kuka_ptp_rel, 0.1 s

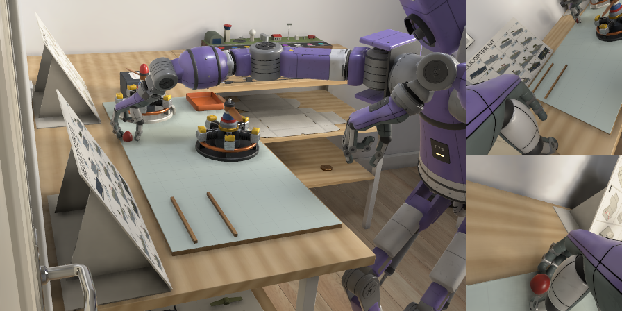R joints 118 59 -92 40 65 -57 52, 597 -648 29, 1 0 -100, 50 -87 0, 39, tips 15 20 124, 24 73 125, 6 74 125, -10 40 66. L joints 150 51 -95 121 99 -61 23, 462 70 214, 0 0 -100, -65 76 0, 18, tips 15 -25 125, 15 -70 126, 6 -44 74, -10 -40 66. Torso joints 312. Base. Camera 1300 679 675, -58 -70 -43, -79 62 6

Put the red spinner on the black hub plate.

R: PTP_REL {A1 0.00, A2 0.03, A3 0.00, A4 0.05, A5 -0.01, A6 -0.01, A7 0.02}
R: GRIP(39.6)
L: GRIP(17.2)
